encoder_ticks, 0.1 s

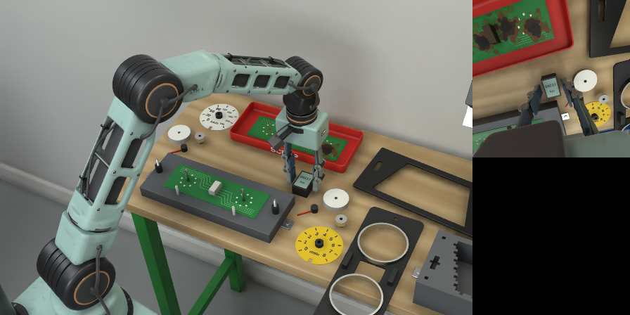R joints 13 33 -4 88 2 59 -25, 547 -149 6, -1 0 -100, 12 -99 0, 50. Torso joints 256. Base. Camera -358 -755 1163, 53 47 -70, 59 -80 -9
2192,2418,1997,3054,2075,2725,1766,50,256,0,0,2048

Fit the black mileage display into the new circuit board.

2192,2419,1997,3055,2075,2724,1766,27,256,0,0,2048
